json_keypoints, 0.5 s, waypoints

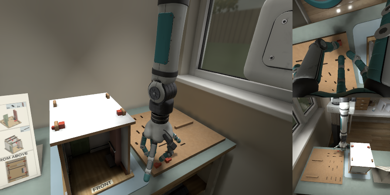R 428 133 77, 0 0 -100, 89 46 0, 27, tips 0 -21 147, 112 -36 130, 12 17 147, -12 17 147, -113 -36 129. Base. Camera 74 374 469, 82 -43 -36, -45 -89 5
{"arm": {"points": [427.8, 133.1, 197.0, 406.9, 122.2, 77.1, 448.3, 143.5, 77.0], "thumb": [0.0, -21.3, 147.0], "index": [111.8, -36.1, 130.3], "middle": [12.4, 17.4, 146.7], "ring": [-12.3, 17.2, 146.8], "little": [-112.9, -36.4, 129.0]}, "base": [0.0, 0.0, 0.000]}

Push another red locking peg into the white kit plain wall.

{"arm": {"points": [427.7, 133.4, 172.4, 406.8, 122.6, 52.5, 448.2, 143.5, 52.4], "thumb": [0.0, -21.5, 147.1], "index": [112.4, -36.4, 129.8], "middle": [12.4, 17.3, 146.7], "ring": [-12.4, 16.9, 146.9], "little": [-113.0, -36.3, 128.9]}, "base": [0.0, 0.7, 0.000]}
